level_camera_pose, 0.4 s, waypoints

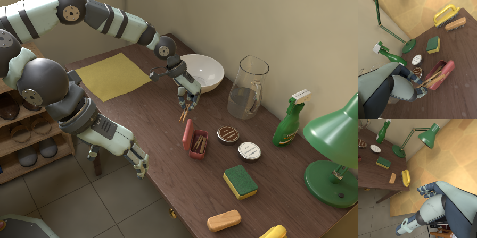R -78 484 368, 0 100 0, 99 0 -15, 81, tips 13 -10 103, 18 89 104, 3 90 105, -11 90 102. L 81 696 757, -2 99 -12, -95 2 32, 2, tips 13 -28 104, 13 -48 105, 5 -37 55, -9 -35 49. Camera 826, 5 70 71, 100 -8 0
R481621342500600500599500485081t500500500i500500500m500500500r500500500 L520674439498599488405502532002t500500500i500500500m500500500r500500500

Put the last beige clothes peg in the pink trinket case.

L533675429501600499403501523000t501492498i501507498m500500499r500499499
